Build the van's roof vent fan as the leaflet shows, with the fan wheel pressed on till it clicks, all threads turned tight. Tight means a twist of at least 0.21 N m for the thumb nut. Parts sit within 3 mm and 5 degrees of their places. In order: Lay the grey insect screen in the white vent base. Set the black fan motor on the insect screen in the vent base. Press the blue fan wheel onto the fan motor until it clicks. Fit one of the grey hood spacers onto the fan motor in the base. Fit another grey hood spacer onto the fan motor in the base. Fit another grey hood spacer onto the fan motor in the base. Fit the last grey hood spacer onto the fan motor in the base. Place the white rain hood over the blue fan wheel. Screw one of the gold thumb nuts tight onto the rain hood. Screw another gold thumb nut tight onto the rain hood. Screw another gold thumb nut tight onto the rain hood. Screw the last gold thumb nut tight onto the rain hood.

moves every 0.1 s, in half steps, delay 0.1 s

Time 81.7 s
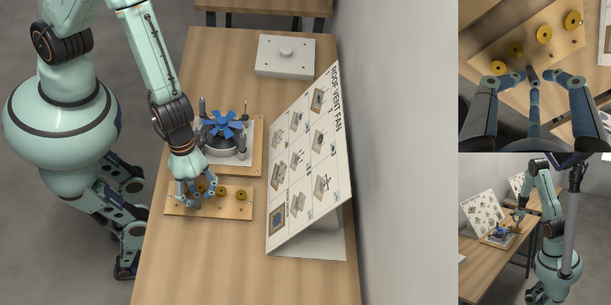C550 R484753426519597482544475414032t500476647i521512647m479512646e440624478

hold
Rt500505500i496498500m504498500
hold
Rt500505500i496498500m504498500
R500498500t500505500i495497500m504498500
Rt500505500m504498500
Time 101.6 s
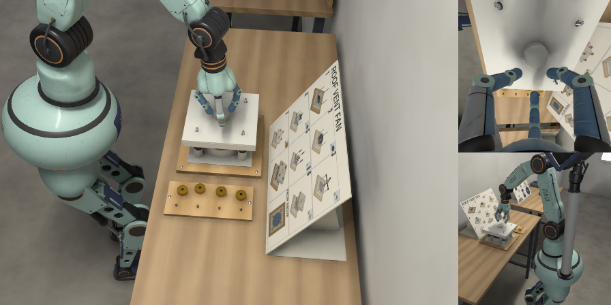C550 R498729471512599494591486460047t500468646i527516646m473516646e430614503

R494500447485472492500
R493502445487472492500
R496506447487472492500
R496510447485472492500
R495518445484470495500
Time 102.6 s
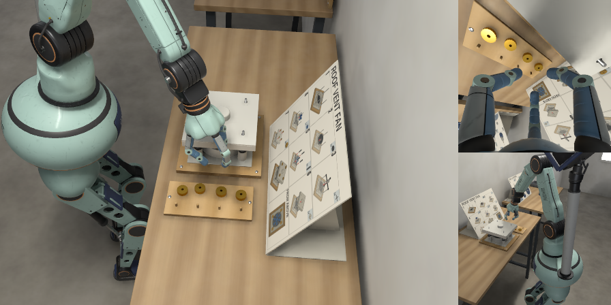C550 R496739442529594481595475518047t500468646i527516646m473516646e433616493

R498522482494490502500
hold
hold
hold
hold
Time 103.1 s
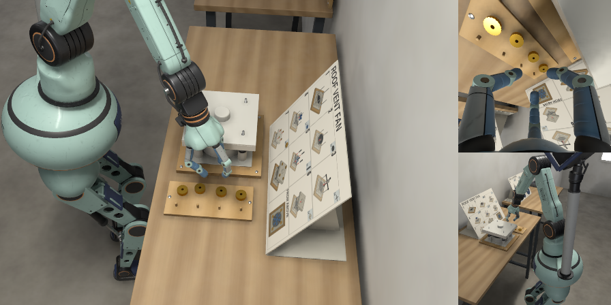C550 R496742438529594480594477525047t500468646i527516646m473516646e436619489

hold
R502506499504500505500t500504500i496498500m504498500
R503514497507500510500
R506524494511500515500t500500501i499500500m501500500
R510532493515500520500t500508497i490494496m510494496
R510536493517500522500t500501500i499500500m501499500
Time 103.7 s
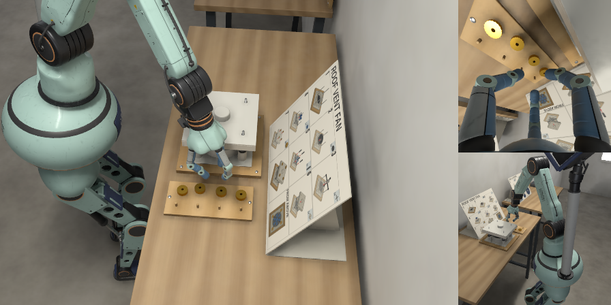C550 R497745438522596484595482524041t500471646i524514646m476514646e440621487

R510536493518502524500t500510497i488493496m512493496
R508538493515502522500t500497501i503502502m497502502
R507538496512500517500t500498501
R506536498507500510500
R502534499
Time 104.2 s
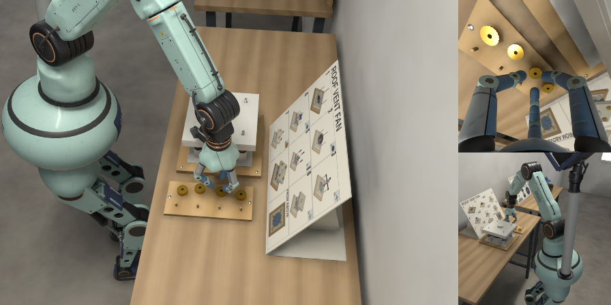C550 R499755436502600499598498522032t500474646i520512646m480512646e451632477

R500528500
R500524500
R500514500i501500500m499500500
R500504500
hold
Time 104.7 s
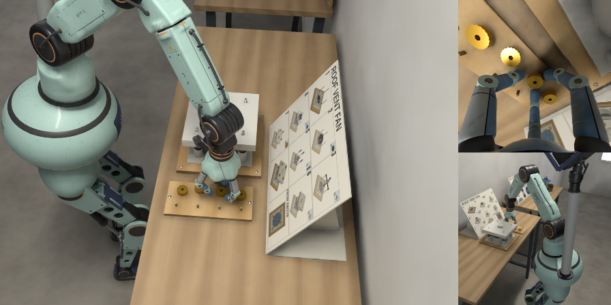C550 R499763436500600500598500522037t500473646i523513646m477513646e455637475

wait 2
Rt500504500i496498500m504498500
hold
Rt500505500i496498500m504498500
Rt500504500i496498500m504498500
Rt500504500i496498500m504498500
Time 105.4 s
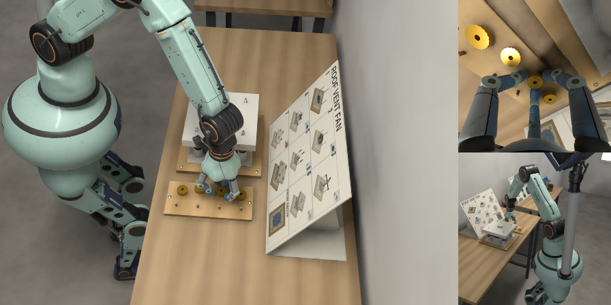C550 R499763436500600500598500522029t500478646i520511646m480511646e455637475

Rt500504500i496498500m504498500
Rt500504500i496498500m502499500
Rt500502499i496498498m504498498
Rt500507496i489494494m511494494
Rt500512493i483490490m518490490
R500488500500498500500t500510495i487492493m514492493
R500470500t500509496m513493494
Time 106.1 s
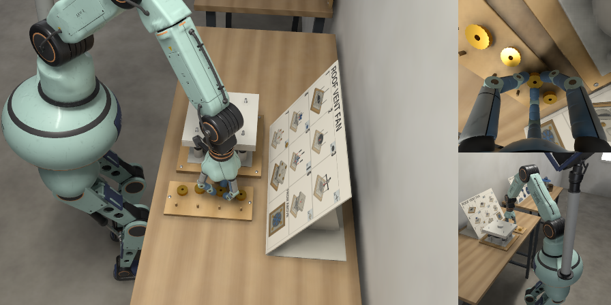C550 R499763436500600500598500522021t500482646i516509646m483509646e455637475

R501446504500484500500
R506422511501462502500
R509408514501446502500i487493493
R510408518500438500500t500510496i486493493m513493493
R511428522502436499500t500511495i484492491m515492492
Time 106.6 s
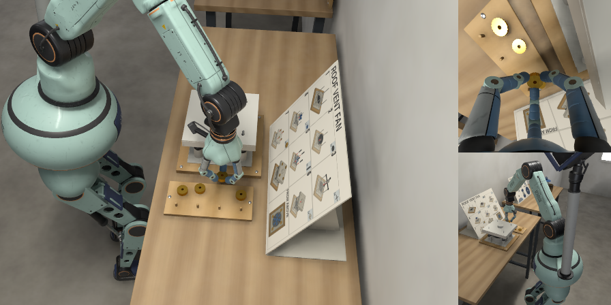C550 R500746438500600500589500546021t500482646i517509646m484509646e449629481

R512458526503438501500t500513494i482490490m517491491
R515482529501438502500m518491490
R516490531500436500500
R515490533500436500500t500513494
R515488533500438500500
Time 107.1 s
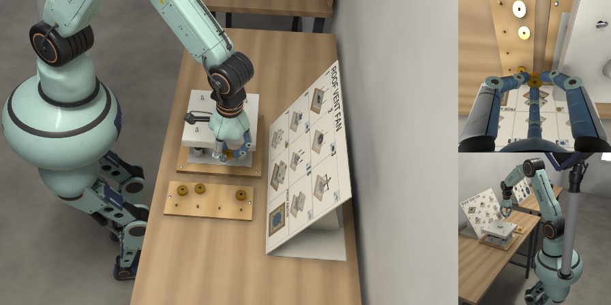C550 R504735446500600500547500589021t500482646i516509646m484509646e445624487

R514484531502438499500
R517482533502438499500
R517484533500436500500
R517484533500436500500
R516484531502438499500
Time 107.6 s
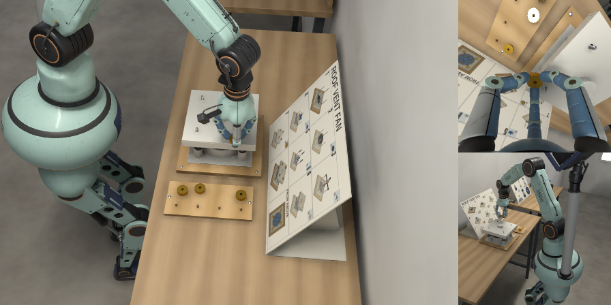C550 R508731455500600500488500599021t500482646i517509646m484509646e444623492

R514484531502438499500
R514484531500438500500
R516484531500440500500
R514488525500450500500
R510496518500464500500
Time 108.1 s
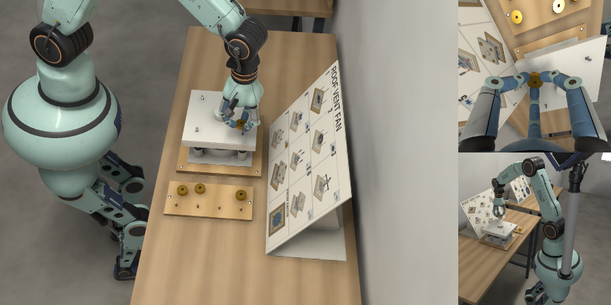C550 R512726463500600500435500576021t500482646i517509646m484509646e444622496

R504500511502480499500
R501500504502492499500t500509496i487493493m512495494
R500500500
hold
hold
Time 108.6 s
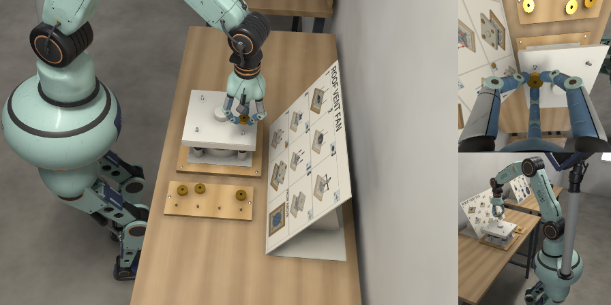C550 R513726466500600500422500562021t500482646i517509646m484510646e444621497

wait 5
R500502500
R500508500498500501500
R499510498
R501510497
R501510497
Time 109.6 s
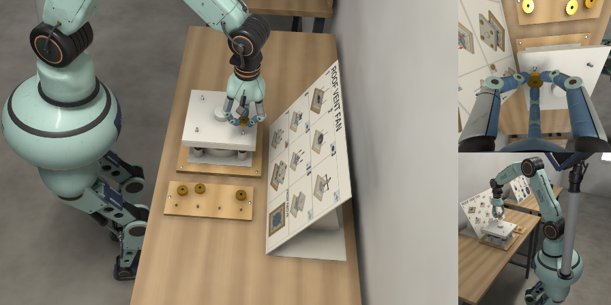C550 R513727466500600499422501563021t500482646i517509646m484510646e444622496

R500510500
R500510500
R500510500
R501510497
R501510497
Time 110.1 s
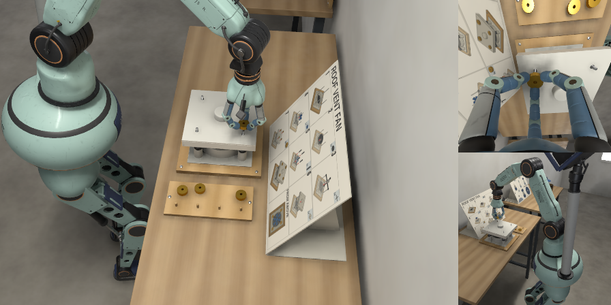C550 R513730466500600499422500563021t500482646i517509646m484510646e446623496

R499510498
R498512501
R500512500
R500510500
R500510500
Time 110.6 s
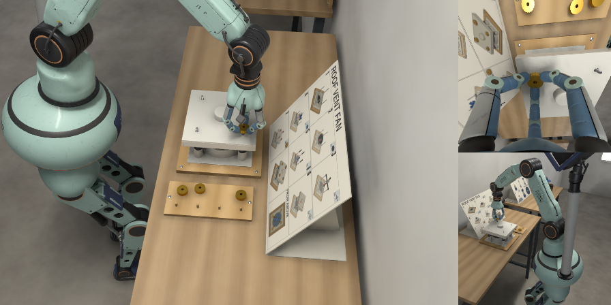C550 R513733465500600499422500563021t500482646i517509646m484510646e447624495

R500510500
R500510500
R500510500
R500508500i485493493m512494495
R500500500i484492492m512493494
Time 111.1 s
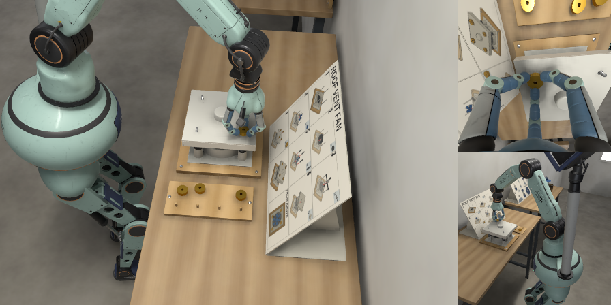C550 R513736465500600499422501563021t500482646i517509646m484510646e448625495

Rt500510496m513493494
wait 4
R500500500500550500500t501508497i485493493m512494495
R500500500500598500500i487494494m511494495
R500500500500616500500
R500500500500618500500t501509496i485493493
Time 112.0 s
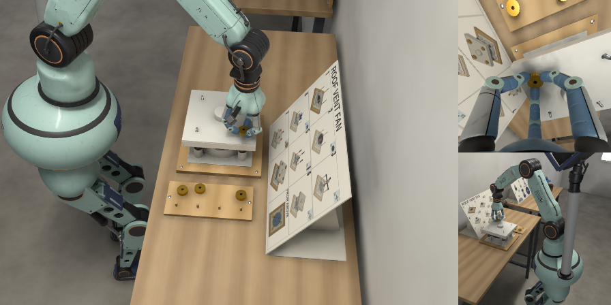C550 R513736465500600500450500586021t500482646i517509646m484510646e448625495

R501502502500618500500i484493492m512493494
R501502502498618501500t501510496m513493494
R501500502498618501500t501510495
R501500502499616498500t501510495m512494494
R501500502499616498500
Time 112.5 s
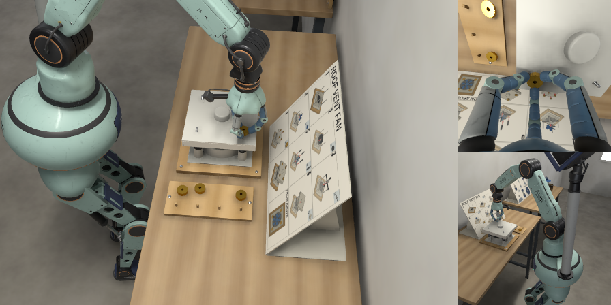C550 R513736465500600499556501583021t500482646i517509646m484509646e448625495

R501500502499618498500
R503500501499618498500
R503500501499618498500t501510496i486494493
R503500501500618500500
R503500501499616498500
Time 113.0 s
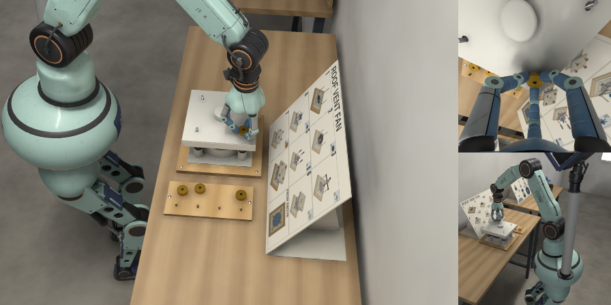C550 R513736465500600499599499486021t500481646i516509646m483509646e448624495

R503500501499616498500
R503500501499618498500
R504500499499618498500
R502500499499618498500
R502500499499618498500
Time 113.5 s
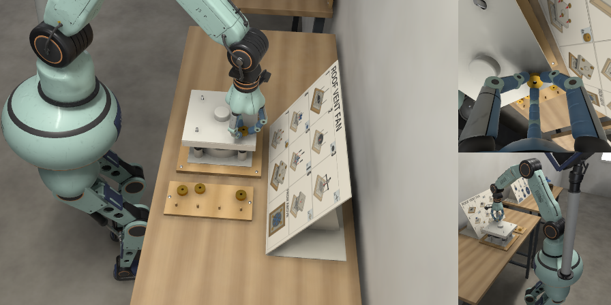C550 R513736465500600499532499405021t500482646i516510646m483509646e448624495

R502500499499620498500
R502500499497618499500
R502500499497616499500
R502500499499618498500
R502500499500616500500
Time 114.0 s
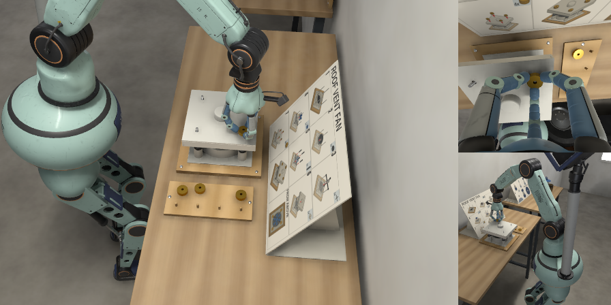C550 R513736465500600499428499430021t500482646i516510646m483509646e448624495

R502500499500616500500
R500500500497610499500
R500500500498568501500
R500500500500524500500
Rt501507497i488493494m511495495
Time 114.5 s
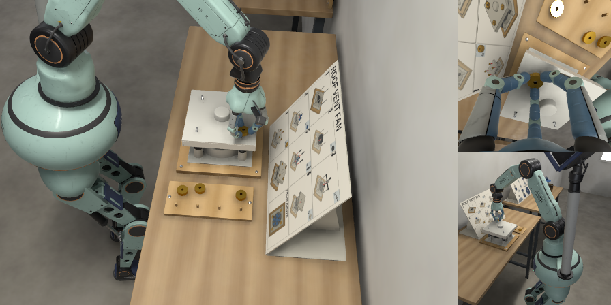C550 R513736465500600499402500519021t500483646i517510646m484510646e448625495

Rt501505497i490494495m508496496
Rt500504498i492496496m506497497
Rt500502499i497499499m502499499
R500500500500498500500t500499500i501501500m499500500
Rt500497500i502502500m497501500
R500500500500492500500t500496500i503502500m497502500
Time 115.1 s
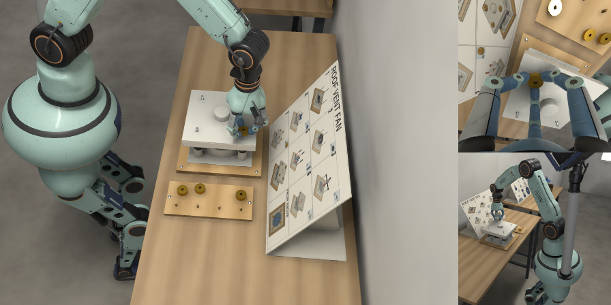C550 R513736465500600499402500520024t500481646i518511646m482511646e448625495

R500500500501450502500
R500500500501406502500t500498500
R500500500501388502500t500498500m499500500
R500500500503384501500m499500500
R500500500503382501500
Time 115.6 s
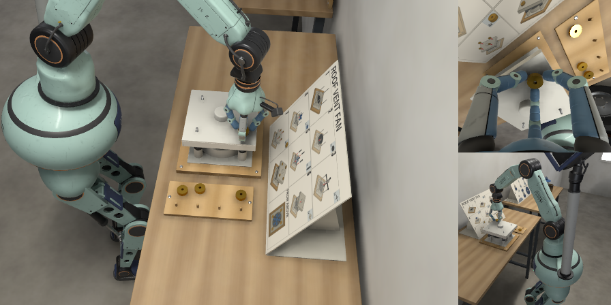C550 R513736465499600499412499452031t500477646i521512646m480512646e448625495

R499502498502382499500
R500502500502382499500t500499501
R500500500501382502500
R500498500501380502500
R500500500501382502500
